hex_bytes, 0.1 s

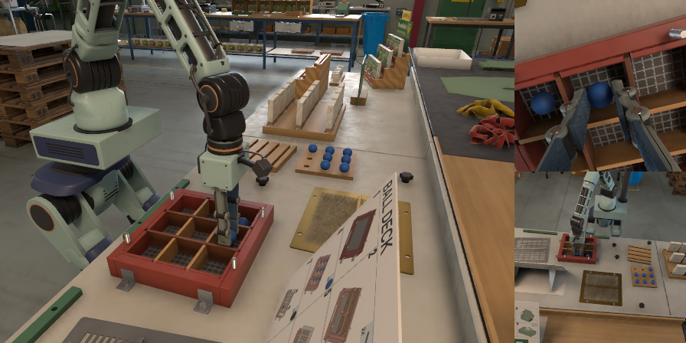R -58 441 589, 0 100 1, -32 0 -95, 28. Base. Camera 500, 0 46 89, 100 0 0

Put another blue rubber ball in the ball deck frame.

7FA803852800800800D61800800800
